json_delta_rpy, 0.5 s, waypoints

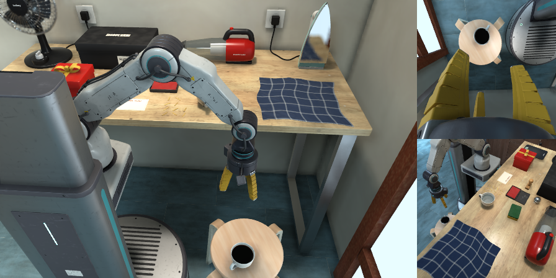R 20 -476 788, 0 -2 -100, -21 98 -2, 83. Camera -616 -419 1521, 76 5 -65, 7 -100 0

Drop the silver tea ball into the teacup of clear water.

{"arm": {"position": {"x": 81.6, "y": 46.0, "z": 112.7}, "rotation": {"roll": -0.2, "pitch": 0.1, "yaw": 22.1}, "grip": 0.76}}
